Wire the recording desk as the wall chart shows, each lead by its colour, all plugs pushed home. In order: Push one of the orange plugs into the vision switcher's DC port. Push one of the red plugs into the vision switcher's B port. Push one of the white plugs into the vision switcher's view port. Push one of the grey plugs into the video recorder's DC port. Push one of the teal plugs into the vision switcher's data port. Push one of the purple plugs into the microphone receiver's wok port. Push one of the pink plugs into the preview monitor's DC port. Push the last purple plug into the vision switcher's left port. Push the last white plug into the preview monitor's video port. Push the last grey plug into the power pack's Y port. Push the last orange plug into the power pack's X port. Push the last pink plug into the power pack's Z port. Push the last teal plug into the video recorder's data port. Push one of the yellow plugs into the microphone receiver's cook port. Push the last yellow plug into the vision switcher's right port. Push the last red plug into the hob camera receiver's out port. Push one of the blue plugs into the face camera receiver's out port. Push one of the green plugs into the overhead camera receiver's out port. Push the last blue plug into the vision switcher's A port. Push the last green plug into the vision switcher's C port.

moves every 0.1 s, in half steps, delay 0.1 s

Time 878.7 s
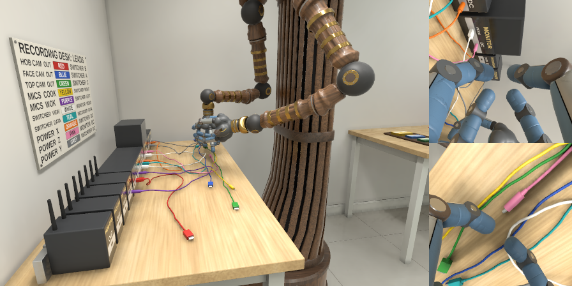C514 R491596601500600500401500485023t500478662i644500659m500520662r357500660e576523660 L479562549408515537463431438030t500525679i525500679m500475679r475500679e614506462

R501520490500498500500t500500501i504500496m500500501r498500498
R502534484500494500500t500500502i507500493m500503503r496500496
R503544480502492500500t500501500i505500495m500500501r498500499
R500544484t500502499i503500497m500496498r504500503
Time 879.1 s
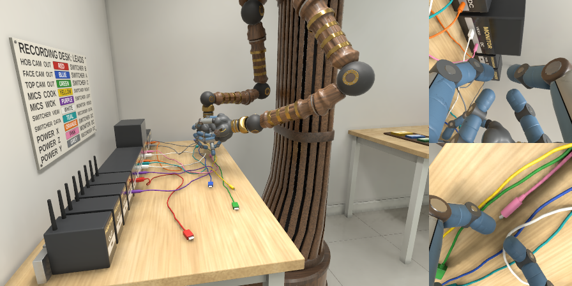C514 R491601599501600500401501483021t500479662i640500663m500519662r356500659e575524659 L479562549408516537463431438030t500525679i525500679m500475679r475500679e614506462

R501534492500498502500t500501500i506500495m500501500r499500500
R502526498
R504520503t500500501
R502514502i504500496m500501501
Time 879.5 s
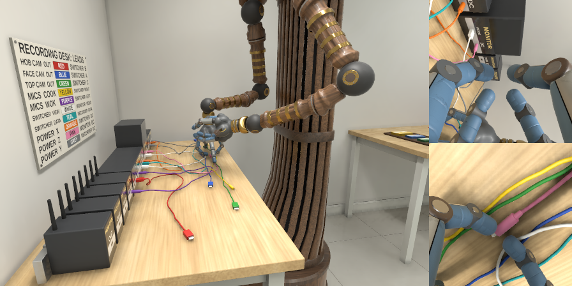C514 R491609596500600501402500481019t500480662i643500660m500519662r357500661e573524658 L479562548408516537463431438030t500525679i525500679m500475679r475500679e614506462

hold
Rt500502501m500499502
Rt500504500i502500498m500497501
Rt500499500i502500498m500496501
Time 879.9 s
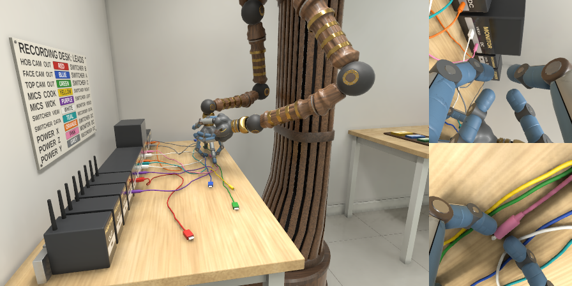C514 R491610596500600500402500481019t500481662i644500659m500519662r355500658e573524658 L479562549408515537463431438030t500525679i525500679m500475679r475500679e614506462

Rt500498500m500496500
Rt500500501m500501500
Rt500503499i500501500m500498498r501500501
Rt500501501i502500498m500501501r499500499
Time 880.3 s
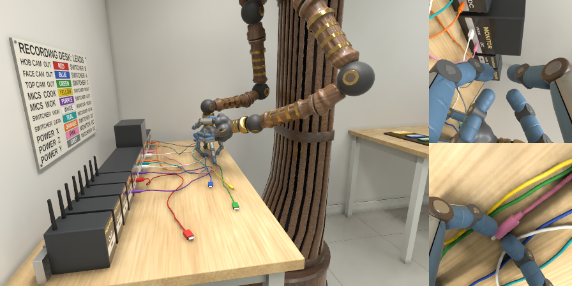C514 R490610596500600500402500481015t500481662i644500659m500516662r355500658e573524658 L479562549408515537463431438030t500525679i525500679m500475679r475500679e614506462

Rt500504501m500502501
Rm500502502
Rt500499501m500501501
Rt500500499i500500499m500497499r500500499
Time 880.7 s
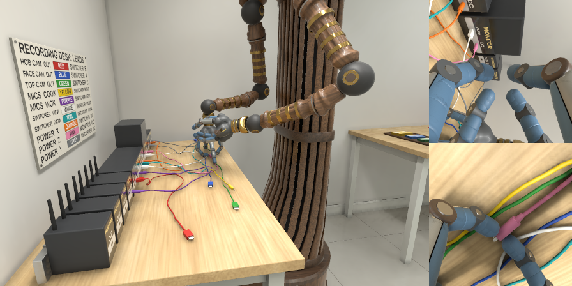C514 R491610596500600500402500481012t500485662i644500659m500517661r355500659e573524658 L479562549408515537463431438030t500525679i525500679m500475679r475500679e614506462

Rt500502498i496500503m500494497r504500504
Ri492500507r508500507
Rt500498502i503500497m500502502r496500496
Rt500500501i503500498m500500501
